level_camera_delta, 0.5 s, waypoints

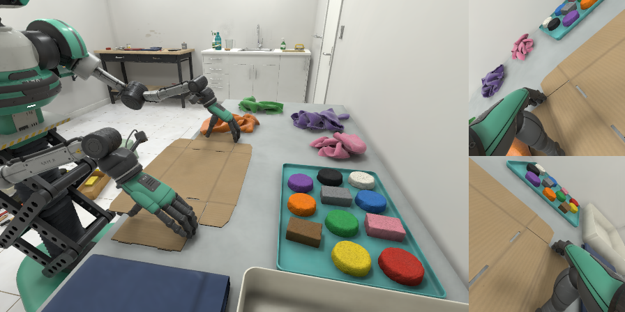R -169 401 420, -8 100 -1, 97 7 -22, 96, tips 15 -31 112, 21 125 112, 3 126 113, -13 125 109, -29 119 91. L -51 389 887, -8 100 5, -98 -8 20, 96, tips 15 12 123, 21 -105 124, 5 -105 125, -13 -107 122, -28 -104 102. Base. Camera 1228, 0 47 88, 100 0 0

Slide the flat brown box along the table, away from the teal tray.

R442504489501504502500t500500501i500500500m500493502r500500500l499502498 L457505485501504503500t500500500i500501501m500506501 B500500500
